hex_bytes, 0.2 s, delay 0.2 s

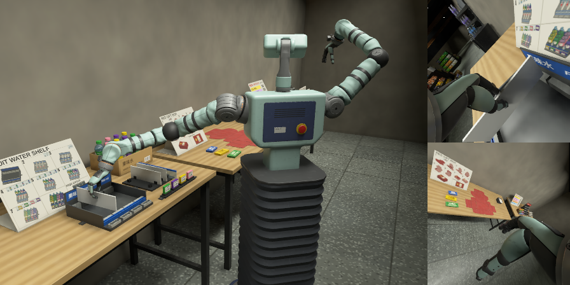R 629 148 1956, 0 100 0, -19 0 98, 81, tips 13 -10 103, 18 89 104, 3 90 105. L -507 669 1365, -4 100 3, 48 0 88, 0, tips 14 -34 105, 17 -46 105, 4 -45 106. Base. Camera 759, 0 30 95, 100 0 0

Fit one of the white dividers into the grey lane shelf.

8008008008008008000008008008008008008008008008008247FC8248288128D0FFF800800800800800800800800800800800800
